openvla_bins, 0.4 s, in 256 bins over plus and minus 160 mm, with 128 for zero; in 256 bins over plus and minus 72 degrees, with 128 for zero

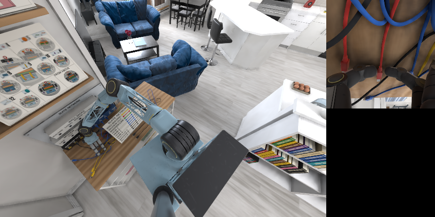R -661 357 1048, -13 76 64, 83 44 -36, 17, tips 0 -21 158, 30 123 158, 0 19 160, -30 123 159. Base. Camera 1899, 0 -54 -84

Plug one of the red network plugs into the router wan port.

128 128 128 128 128 128 14 128 131 127 128 126 131 128 124 128 128 128 128 128 128 128
